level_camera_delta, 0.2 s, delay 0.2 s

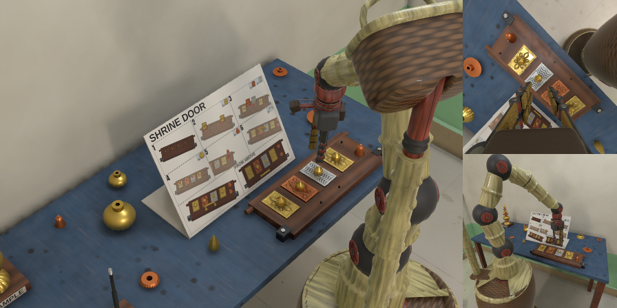R 241 1293 1387, -2 99 10, 5 10 -99, 36. Base. Camera 1422, 0 69 73, 100 -1 0

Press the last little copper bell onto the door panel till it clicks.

R415484442522494513500 B500500500
